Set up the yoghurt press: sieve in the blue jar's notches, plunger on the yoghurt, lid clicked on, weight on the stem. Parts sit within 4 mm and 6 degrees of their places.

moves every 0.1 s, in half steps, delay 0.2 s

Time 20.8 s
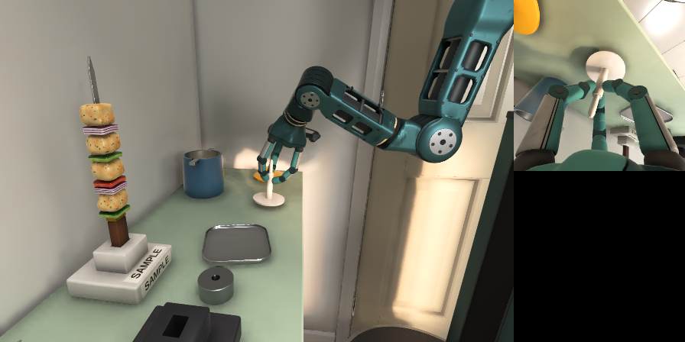C518 R509554414467594508501509400012t500485652i512507652m488507652e588527391

R455418516500492498500t500510495i488492493m512493493
R448416519500494496500t500511494i486491492m513492492
R444418522i487491492
R438424526500500498500t500511495i487491492
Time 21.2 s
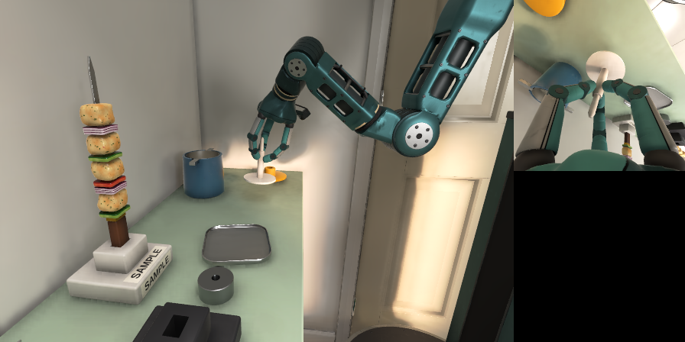C518 R501538417468595506507508401011t500485652i512507652m489507652e572522393

R431432531500502498500
R423450536500504496500
R415470540500508498500
R415490540500510498500
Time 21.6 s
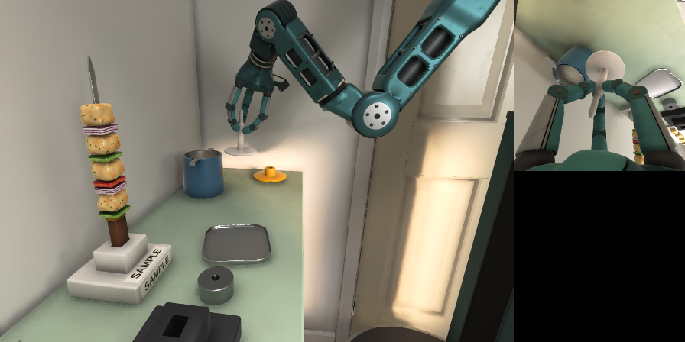C518 R487523423471595505507508401011t500485652i512507652m489507652e553511397

R421506540500512498500
R435514532500512500500
R450516525500510502500
R469514515500506502500
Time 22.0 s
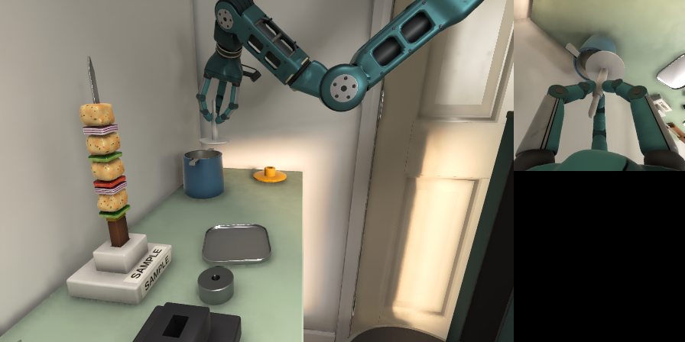C518 R470522431474596507500507400011t500485652i512507652m489507652e541499401

R483510508500504500500i487491492m512492493
R492506503t500510495i489492493m510493494
Rt500508497i491493495m508494496
Ri491493495m508494496
